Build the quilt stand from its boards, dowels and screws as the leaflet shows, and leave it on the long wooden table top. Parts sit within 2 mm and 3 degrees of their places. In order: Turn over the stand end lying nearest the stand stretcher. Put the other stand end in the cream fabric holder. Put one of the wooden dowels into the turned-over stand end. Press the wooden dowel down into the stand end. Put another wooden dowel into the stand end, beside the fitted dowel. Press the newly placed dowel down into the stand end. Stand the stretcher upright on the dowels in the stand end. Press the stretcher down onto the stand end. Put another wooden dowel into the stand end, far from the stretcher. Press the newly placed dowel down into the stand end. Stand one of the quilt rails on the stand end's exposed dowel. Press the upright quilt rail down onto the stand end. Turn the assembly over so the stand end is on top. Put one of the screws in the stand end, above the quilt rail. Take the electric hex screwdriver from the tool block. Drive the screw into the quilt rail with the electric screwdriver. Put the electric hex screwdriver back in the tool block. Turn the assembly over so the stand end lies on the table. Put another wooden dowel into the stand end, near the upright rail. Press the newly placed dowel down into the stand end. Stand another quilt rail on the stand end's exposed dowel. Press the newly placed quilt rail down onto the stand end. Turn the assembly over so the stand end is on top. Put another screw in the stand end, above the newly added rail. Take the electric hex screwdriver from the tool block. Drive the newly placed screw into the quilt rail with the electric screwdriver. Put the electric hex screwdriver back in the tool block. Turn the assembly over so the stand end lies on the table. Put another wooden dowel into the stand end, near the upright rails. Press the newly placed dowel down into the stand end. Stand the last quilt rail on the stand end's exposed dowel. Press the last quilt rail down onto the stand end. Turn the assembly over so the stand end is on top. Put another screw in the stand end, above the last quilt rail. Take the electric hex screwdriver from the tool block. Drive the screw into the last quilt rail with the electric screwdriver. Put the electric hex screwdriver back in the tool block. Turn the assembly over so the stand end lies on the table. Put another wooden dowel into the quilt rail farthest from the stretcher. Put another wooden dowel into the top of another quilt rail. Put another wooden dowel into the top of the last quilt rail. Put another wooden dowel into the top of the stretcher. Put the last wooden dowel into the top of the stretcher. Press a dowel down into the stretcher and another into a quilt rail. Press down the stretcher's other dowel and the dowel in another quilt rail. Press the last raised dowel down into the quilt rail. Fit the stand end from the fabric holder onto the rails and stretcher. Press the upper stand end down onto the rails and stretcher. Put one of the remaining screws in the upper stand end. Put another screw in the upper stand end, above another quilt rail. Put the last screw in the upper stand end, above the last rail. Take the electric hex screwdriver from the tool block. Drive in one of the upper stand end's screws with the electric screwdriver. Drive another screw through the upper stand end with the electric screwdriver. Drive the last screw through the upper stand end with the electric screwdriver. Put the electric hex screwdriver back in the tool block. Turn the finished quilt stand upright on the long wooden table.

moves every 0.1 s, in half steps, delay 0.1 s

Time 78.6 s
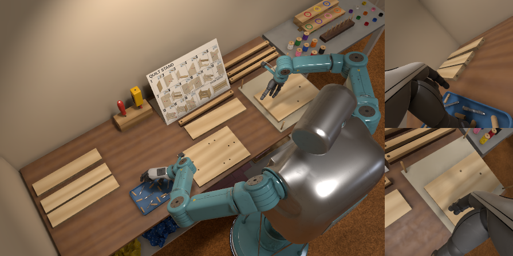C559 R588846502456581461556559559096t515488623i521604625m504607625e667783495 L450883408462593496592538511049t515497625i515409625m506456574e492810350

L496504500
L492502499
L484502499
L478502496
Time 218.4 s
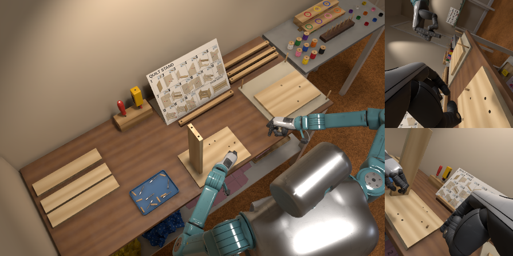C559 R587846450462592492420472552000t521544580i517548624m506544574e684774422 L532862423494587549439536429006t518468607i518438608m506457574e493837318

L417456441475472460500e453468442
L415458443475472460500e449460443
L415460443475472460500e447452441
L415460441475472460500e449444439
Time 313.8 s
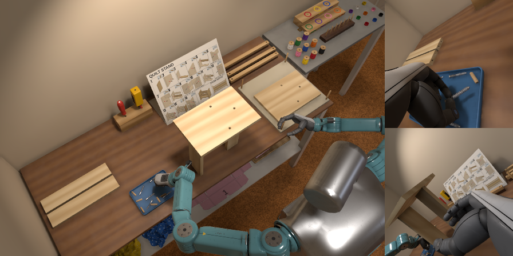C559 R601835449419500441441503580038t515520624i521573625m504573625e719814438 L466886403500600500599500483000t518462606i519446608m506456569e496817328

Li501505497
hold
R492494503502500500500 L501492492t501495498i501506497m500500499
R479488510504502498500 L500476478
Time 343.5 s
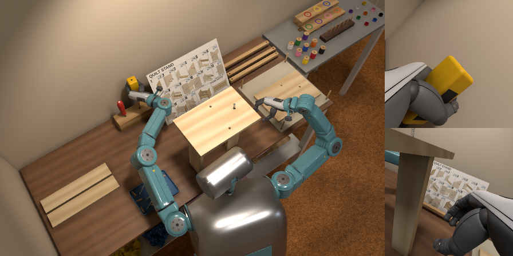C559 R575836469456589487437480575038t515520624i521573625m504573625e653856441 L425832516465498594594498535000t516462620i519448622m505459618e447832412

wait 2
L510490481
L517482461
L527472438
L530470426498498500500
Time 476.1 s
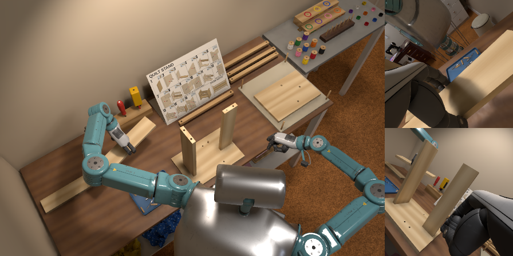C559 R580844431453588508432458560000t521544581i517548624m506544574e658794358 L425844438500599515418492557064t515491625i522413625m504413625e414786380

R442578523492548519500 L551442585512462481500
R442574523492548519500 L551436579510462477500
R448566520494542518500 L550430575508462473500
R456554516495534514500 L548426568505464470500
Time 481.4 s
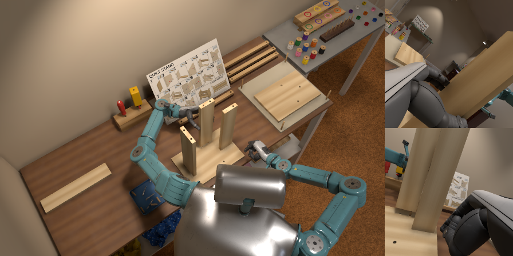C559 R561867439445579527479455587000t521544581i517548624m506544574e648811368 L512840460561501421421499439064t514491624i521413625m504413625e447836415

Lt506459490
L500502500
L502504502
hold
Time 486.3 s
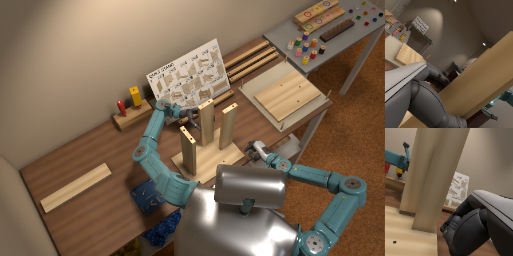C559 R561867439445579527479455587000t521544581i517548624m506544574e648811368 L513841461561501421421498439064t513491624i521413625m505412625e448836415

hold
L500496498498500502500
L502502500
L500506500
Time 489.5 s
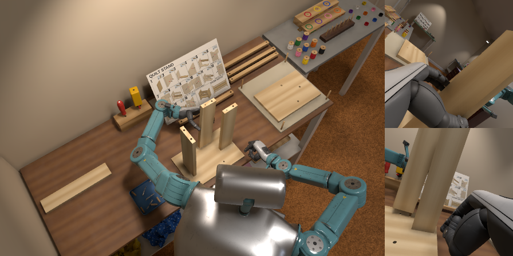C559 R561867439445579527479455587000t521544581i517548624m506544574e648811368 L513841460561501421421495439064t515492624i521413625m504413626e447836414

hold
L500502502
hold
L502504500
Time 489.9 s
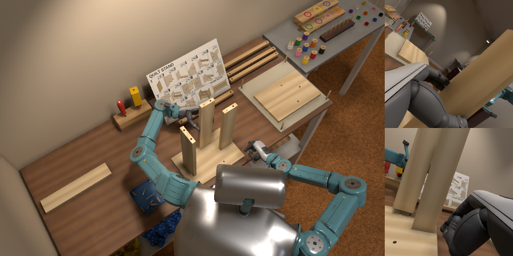C559 R561867439445579527479455587000t521544581i517548624m506544574e648811368 L512841460561501421421495439064t515492624i522414625m504413626e447836415

hold
hold
L500502502
L502500504
L502500502
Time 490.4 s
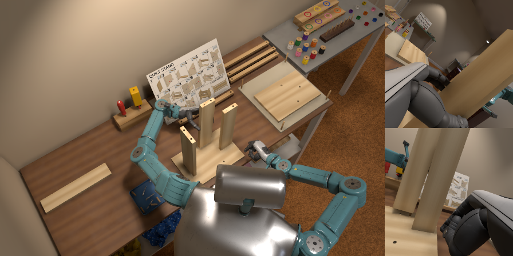C559 R561867439445579528479455587000t521544581i517548624m506544574e648811368 L512841461561501421421495439064t515492624i522414625m504413626e447836415

L502502500
L500504500
L500506500
hold
L500504502
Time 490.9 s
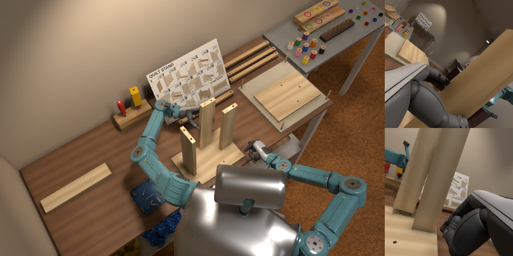C559 R561867438445579528479455587000t521544581i517548624m506544574e648811368 L513841461561501421421495439064t516492624i522414625m505413626e448836415

L502502500
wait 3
L500504500
L500504502
L502502500
hold
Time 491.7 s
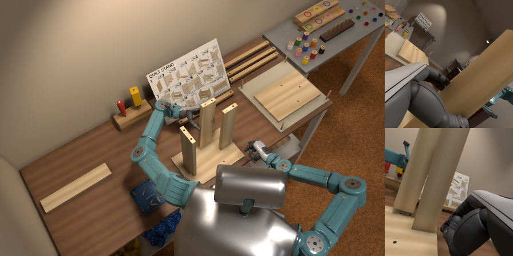C559 R561867438445579528479455587000t521544581i517548624m506544574e648811368 L513841461561501421421495439064t516492624i522413625m505413626e448836415

L500502500
hold
L500504500
L500506500
L500504500
L502502498
Lt500459490
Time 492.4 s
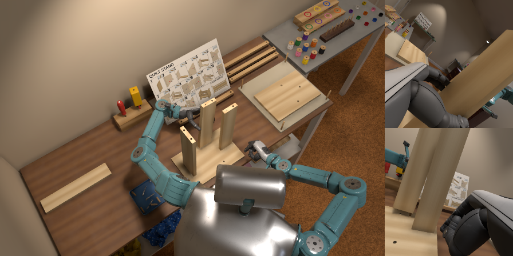C559 R561867438445579528479455587000t521544581i517548624m506544574e648811368 L513841460561501421421495439064t516492624i522413625m505413626e447837415

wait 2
L500504500
L500506500
L498504500
L498502498
L500502498
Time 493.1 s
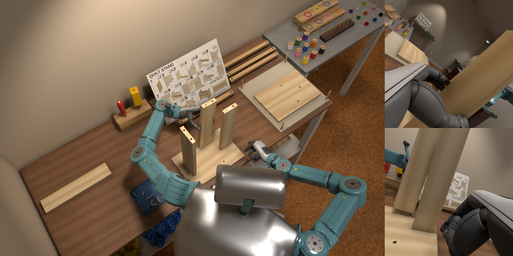C559 R561867438445579528479455587000t521544581i517548624m506544574e648811368 L513841460561501421421495439064t516492624i522414625m505413626e447837414

hold
L502504500
hold
L500506500
L498504500
L496502498
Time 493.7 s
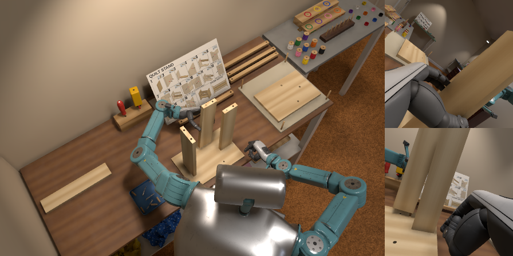C559 R561867438445579528479455587000t521544581i517548624m506544574e648811368 L513841460561501421421495439064t516492624i522414625m505413626e447837414

L496502500
L496500500
L496500502
L498500502
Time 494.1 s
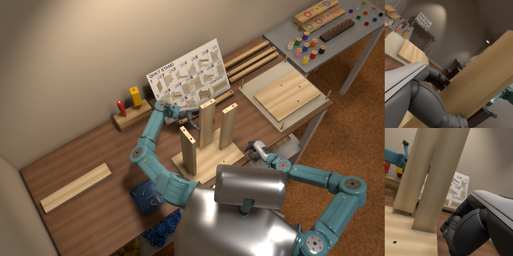C559 R561867439445579527479455587000t521544581i517548624m506544574e648811368 L512841460561501421421495439064t514492624i522414625m505413626e447836414

L500498502
L502498502
L500500502
L500502500
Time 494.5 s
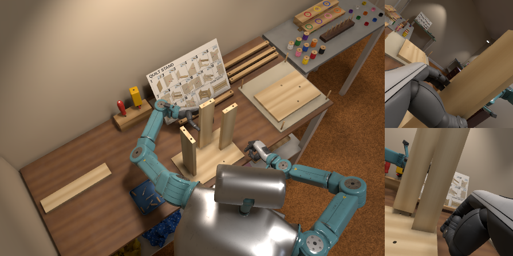C559 R561867439445579527479455587000t521544581i517548624m506544574e648811368 L512841460561501421421495439064t514492624i522414625m504413626e447836414

L500504500
hold
L502504500
L500502500
L500500504
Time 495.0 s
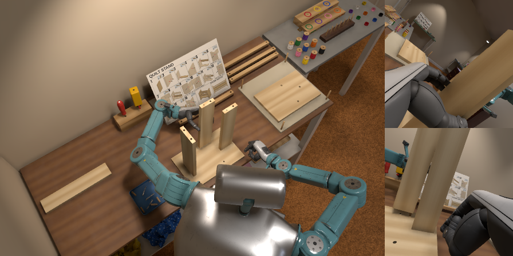C559 R561867439445579528479455587000t521544581i517548624m506544574e648811368 L512841460561501421421495439064t514492624i522414625m505413626e447836414

Lt503459490i498527496
L500500504
L500498502
L502500502
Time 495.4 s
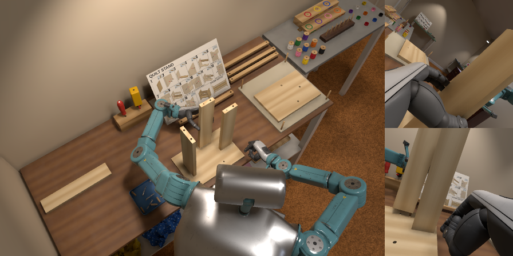C559 R561867439445579527479455587000t521544581i517548624m506544574e648811368 L512841461561501421421495439064t514492624i521414625m504413626e448836415

L502498502
L502498500
L502500500
L502502500
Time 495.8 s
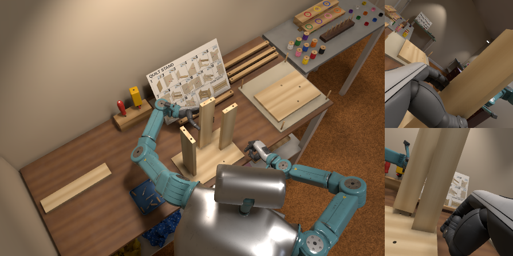C559 R561867439445579527479455587000t521544581i517548624m506544574e648811368 L512841461561501421421495439064t515492624i520413625m504413626e448836415

hold
L500504500
hold
L498504500
hold
L502502500
L504500500
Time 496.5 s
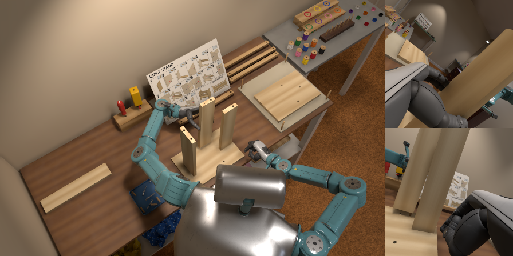C559 R561867438445579528479455587000t521544581i517548624m506544574e648811368 L512841461561501421421495439064t515492624i521413625m504413626e448836415

L504500500
L504498500
hold
L502498498
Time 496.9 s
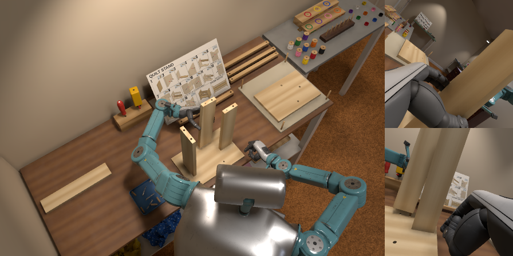C559 R561867439445579527479455587000t521544581i517548624m506544574e648811368 L513841461561501421421495439064t515492624i520413625m504413626e448836415

L502498498
hold
L500502500
L500504500
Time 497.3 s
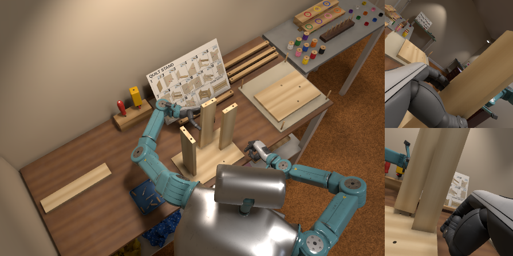C559 R561867439445579527479455587000t521544581i517548624m506544574e648811368 L513841461561501421421495439064t514492624i520413625m504413626e448837415

L500506500
L500506500
hold
L500504498
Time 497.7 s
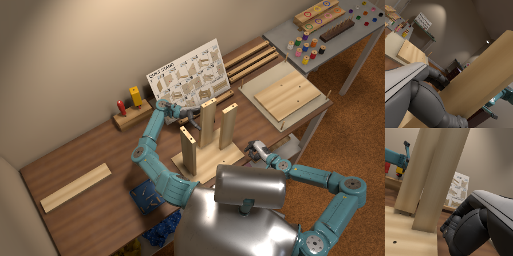C559 R561867438445579528479455587000t521544581i517548624m506544574e648811368 L513841461561501421421495439064t515492624i521413625m504413626e448837415

L500502496
L500502498
L500500500
L498498498
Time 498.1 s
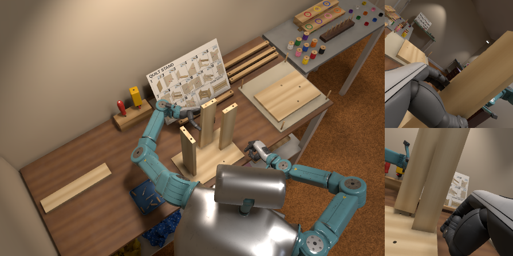C559 R561867439445579527479455587000t521544581i517548624m506544574e648811368 L513841460561501421421495439064t515492624i521413625m504413626e448837415

L498500496
L498498496
hold
L498500500
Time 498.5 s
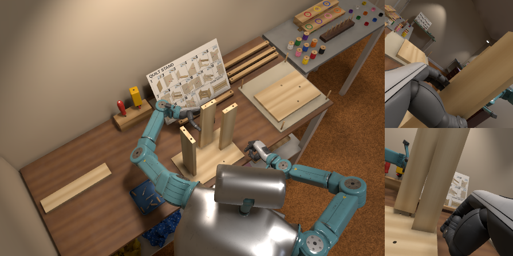C559 R561867439445579527479455587000t521544581i517548624m506544574e648811368 L513841460561501421421495439064t513492624i520414625m504413626e447837414

L500502502
L500504500
L500504500
L500504500
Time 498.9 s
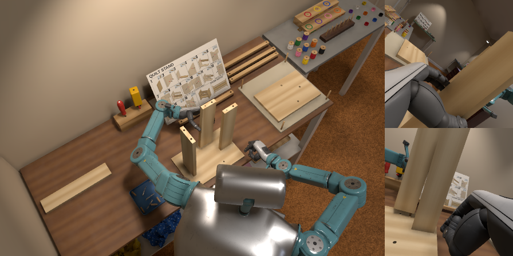C559 R561867438445579528479455587000t521544581i517548624m506544574e648811368 L513841460561501421421495439064t514492624i521414625m504413626e447837414

L502504500
L500502498
L496500498
hold
L498498500
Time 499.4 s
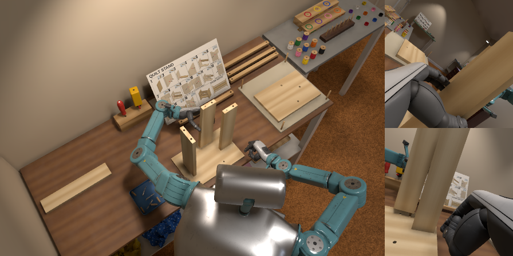C559 R561867439445579527479455587000t521544581i517548624m506544574e648811368 L513841459561501421421495439064t513491624i521414625m504413626e447837414

L498500500
hold
L500502500t505459491m500515497
L500504500
hold
L502504500
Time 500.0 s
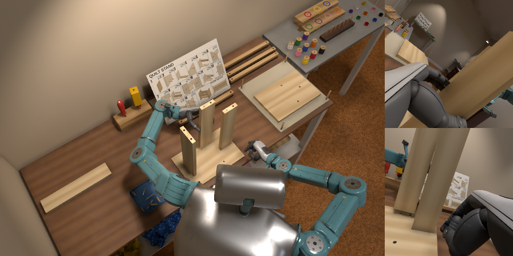C559 R561867439445579528479455587000t521544581i517548624m506544574e648811368 L512841459561501421421496439064t514492624i521414625m504413625e447837414

L500502502
L496500502
hold
Lt506459490
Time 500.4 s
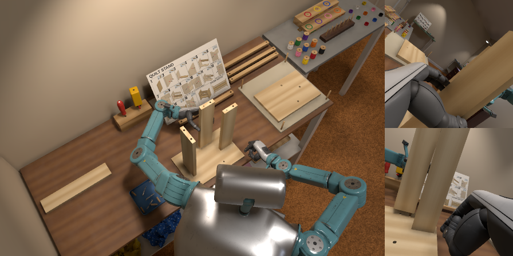C559 R561867439445579527479455587000t521544581i517548624m506544574e648811368 L512841460561501421421495439064t513492624i521414625m504413625e447837414

L498498502
L498500502
L500502500
hold
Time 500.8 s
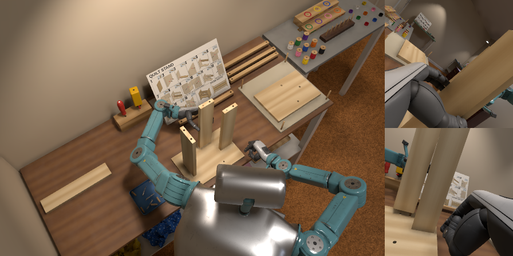C559 R561867439445579527479455587000t521544581i517548624m506544574e648811368 L512841460561501421421496439064t514491624i521414625m504413625e447837414

L500504498
hold
L500504502
L498500504
L498500500
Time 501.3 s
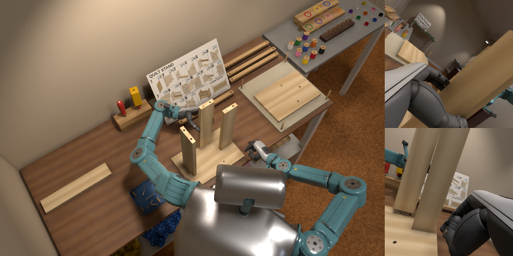C559 R561867438445579528479455587000t521544581i517548624m506544574e648811368 L512841460561501421421496439064t515491624i521413625m504413625e447837414

L500502498
L500504498
hold
L500506500
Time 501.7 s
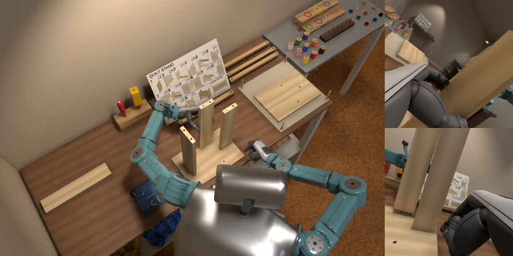C559 R561867438445579528479455587000t521544581i517548624m506544574e648811368 L512841460561501421421496439064t514491624i521413625m504413625e447837414

L500504502
L498502504
hold
hold
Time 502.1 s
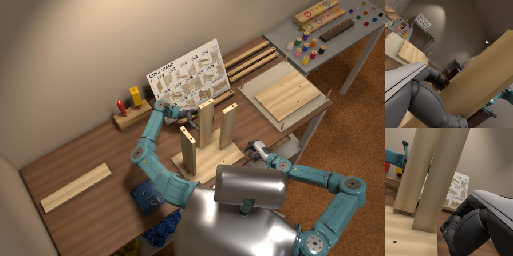C559 R561867439445579527479455587000t521544581i517548624m506544574e648811368 L512841460561501421421496439064t515491624i521413625m504413625e447837414

L500504500
L500506500
hold
L500504502
L500502504
hold
L498504500
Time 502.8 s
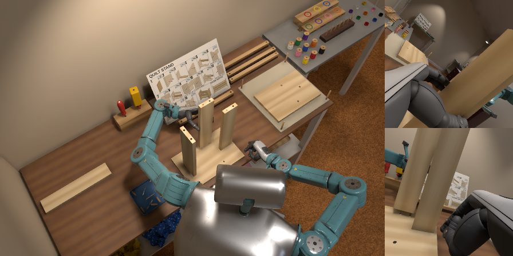C559 R561867439445579527479455587000t521544581i517548624m506544574e648811368 L512841461561501421421496439064t515491624i521413625m504413625e448837415

hold
L500506500
hold
L502502502
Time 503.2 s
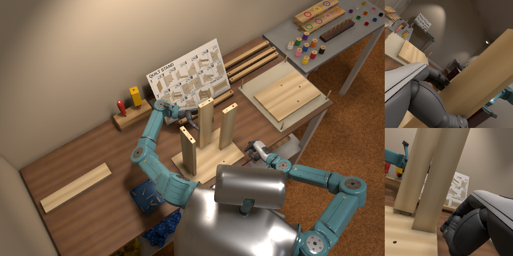C559 R561867438445579528479455587000t521544581i517548624m506544574e648811368 L512841461562501421421496439064t515491624i521413625m504413625e448837415

L500502502
hold
hold
L500504500
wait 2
L502502502
hold
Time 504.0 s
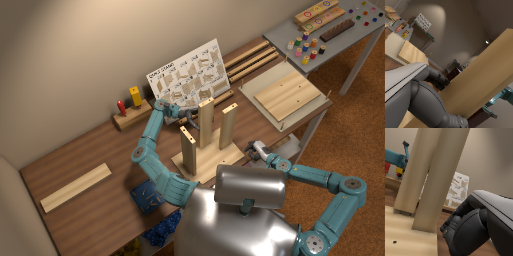C559 R561867438445579528479455587000t521544581i517548624m506544574e648811368 L512841461561501421421496439064t515491624i521413625m504413625e448837415

hold
hold
L500500500
L500498500
L500496500
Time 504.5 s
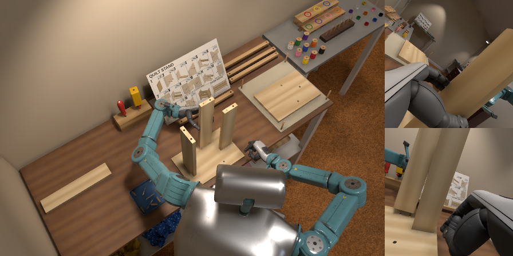C559 R561867439445579527479455587000t521544581i517548624m506544574e648811368 L512841461561501421421495439064t515491624i521413625m504413625e448837415

L500494500
L500494500
hold
hold
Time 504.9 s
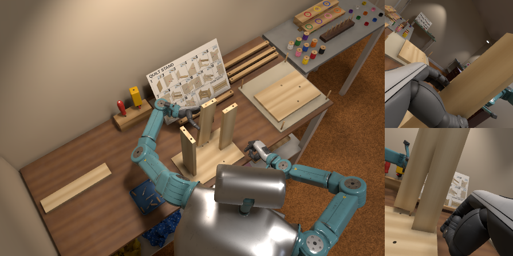C559 R561867439445579527479455587000t521544581i517548624m506544574e648811368 L512841461561501421421495439063t515492624i520413625m503413625e448836415

hold
L500498500502500496500
L500498498503500492500
L500498498503500490500
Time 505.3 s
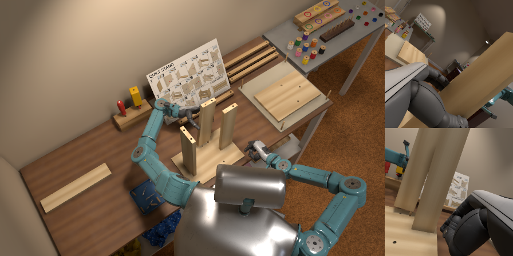C559 R561867439445579527479455587000t521544581i517548624m506544574e648811368 L512840461561500421421498439063t515492624i520413625m503413625e448837415

L500498498503500490500
hold
L500500500
hold
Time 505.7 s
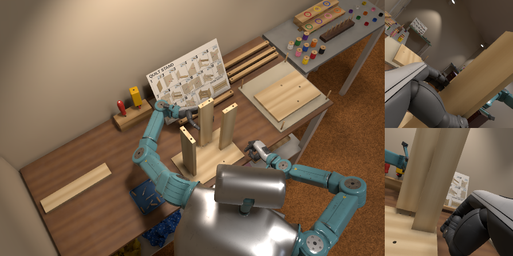C559 R561867439445579527479455587000t521544581i517548624m506544574e648811368 L512840461561499421421502439063t515492624i520413625m503413625e449838415

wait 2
L502500498t503459490
hold
L502500498
hold
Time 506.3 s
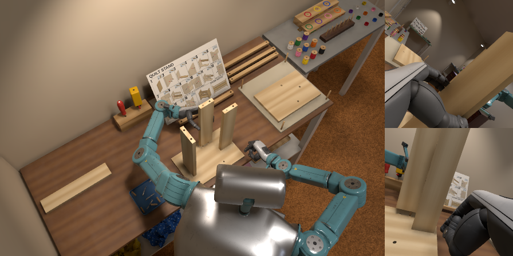C559 R561867439445579527479455587000t521544581i517548624m506544574e648811368 L512840461561499421421502438063t515492624i520413625m503413625e449838415

hold
L500500498
hold
hold
L500498500
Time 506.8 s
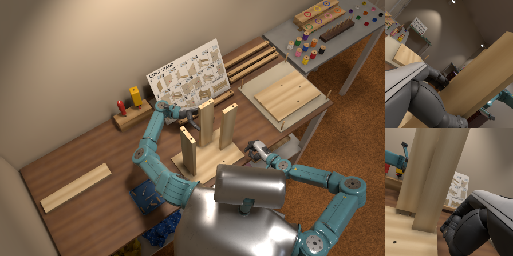C559 R561867439445579527479455587000t521544581i517548624m506544574e648811368 L512841460561499421421502438063t515492624i520413625m503413625e449838414

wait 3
L500498500t502459491
hold
L500498500500502502500
hold
L500498500500500500500
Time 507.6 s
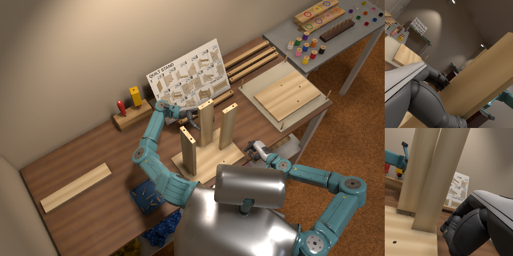C559 R561867439445579527479455587000t521544581i517548624m506544574e648811368 L512840460561499421421501439064t513492624i520414625m503413625e449838415

hold
hold
hold
L500500500498500502500
Lt505459491
